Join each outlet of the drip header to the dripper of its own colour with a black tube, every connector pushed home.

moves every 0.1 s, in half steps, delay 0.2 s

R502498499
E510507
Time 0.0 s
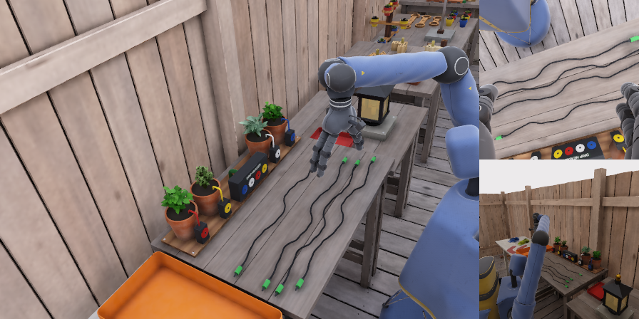C536 R555688504500600500418500443152t500408677i515590678m485590678e653648562

E534526
R504498499 E568551
E600575
E621590
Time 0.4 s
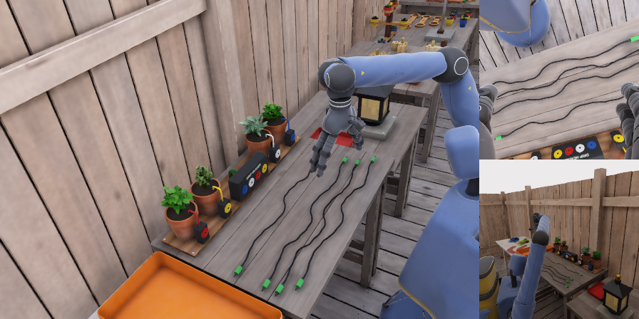C536 R554688504500600500418500443152t500408677i515590678m485590678e652648562

E624592
E609580
E577557
hold
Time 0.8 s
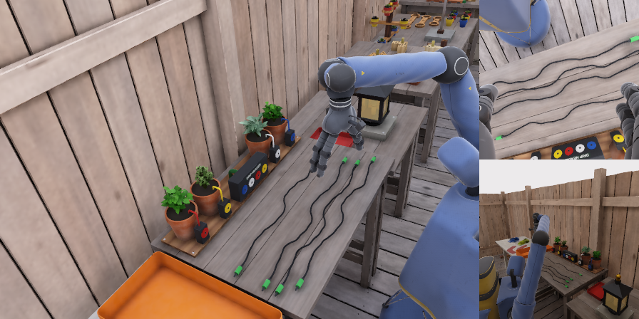C536 R554688504500600500418500443152t500408677i515590678m485590678e652648562

hold
hold
hold
hold
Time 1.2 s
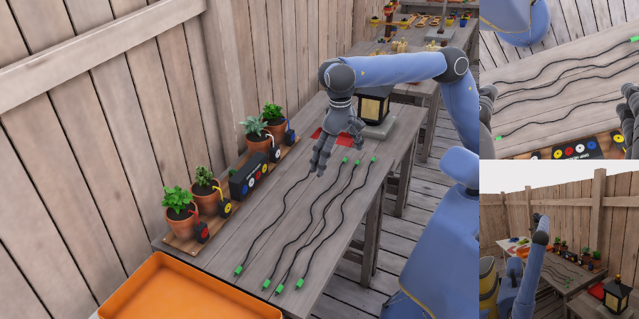C536 R554688504500600500418500443152t500408677i515590678m485590678e652648562

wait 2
E494499
E475498
E446495
E413492
E383488
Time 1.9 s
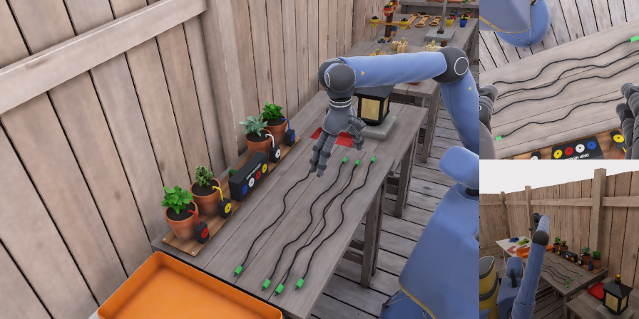C536 R554688504500600500418500443152t500408677i515590678m485590678e652648562

E360486
E346485
E341485
E346485
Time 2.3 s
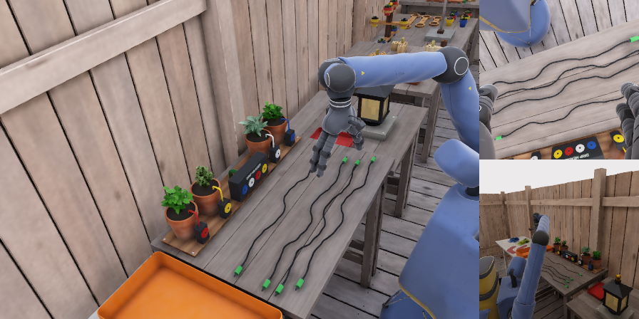C536 R554688504500600500418500443152t500408677i515590678m485590678e652648562

E360486
E384488
E415492
E449495
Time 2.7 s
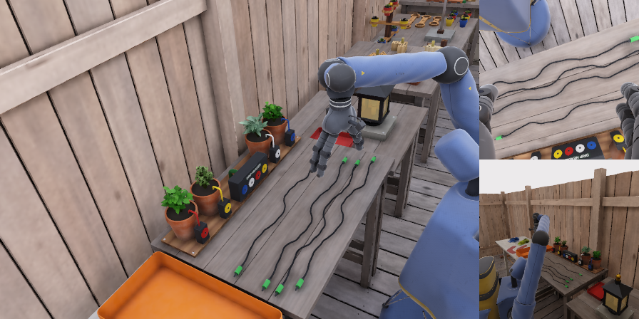C536 R554688504500600500418500443152t500408677i515590678m485590678e652648562

hold
hold
hold
hold
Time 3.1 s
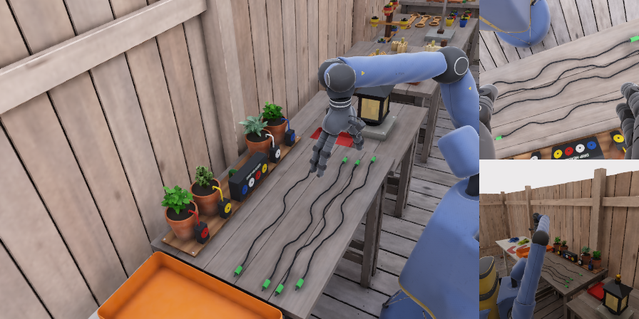C536 R554688504500600500418500443152t500408677i515590678m485590678e652648562

hold
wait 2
B498505502
B494514504
B490525508
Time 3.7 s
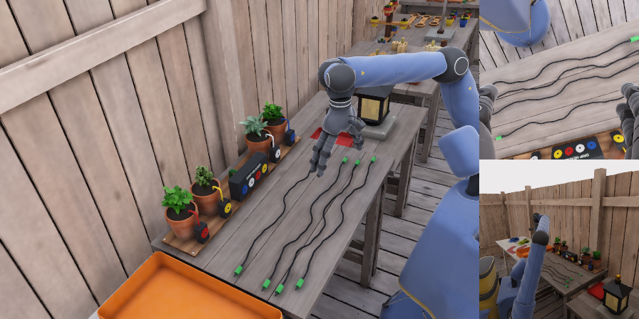C536 R554688504500600500418500443152t500408677i515590678m485590678e652648562

B486534511
B483541513
B480548515
B477555517
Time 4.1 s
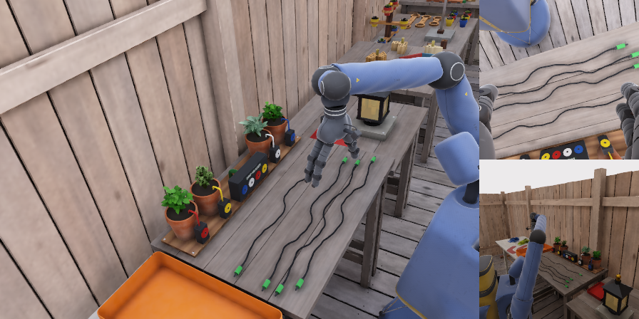C536 R546688489500600499420500441152t500408677i515590678m485590678e642648548

B475560519
B473563520
B473563520
B474561520
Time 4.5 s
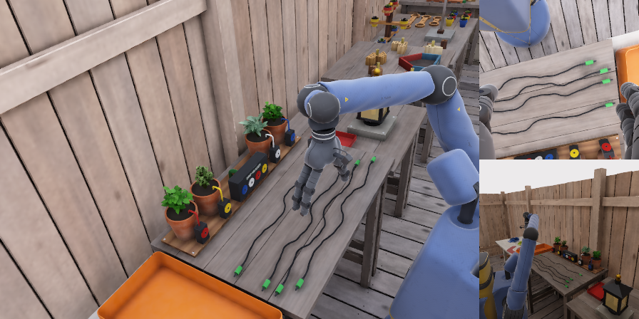C536 R534688462500600500422500437152t500408677i515590678m485590678e630648530

B475559519
B477555518
B480549516
B482543514
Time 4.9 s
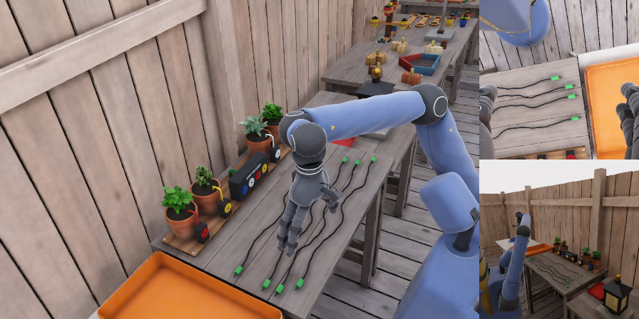C536 R522688430501600500426500433152t500408677i515590678m485590678e613648503

B486534511
B490524507
B494514504
hold
